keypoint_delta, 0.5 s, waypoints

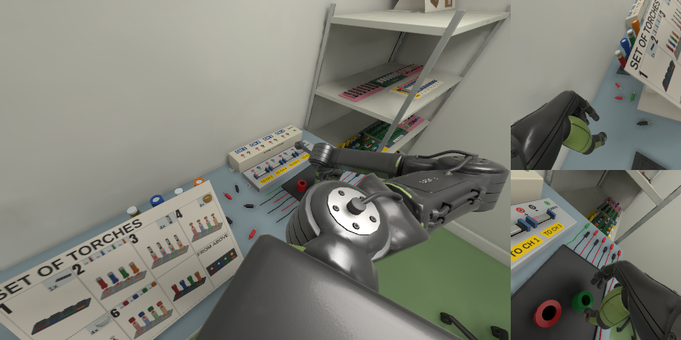R 272 558 511, -1 100 -1, 78 1 63, 44, tips 14 17 124, 24 77 125, 6 77 126, -10 40 66, -22 39 60. L -560 386 26, 0 100 0, -2 0 -100, 13, tips 15 -27 124, 15 -66 125, 7 -44 74, -10 -40 66, -21 -39 60. Base. Head -59 44. Camera 619, 0 70 72, 100 0 0

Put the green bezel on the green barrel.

R495535498505500503498499498t500500500i500500500r500500500l500500500 L499501500501499505501499496t500500500i499500500m500500500r500500500l500500500 B500500500 E501500
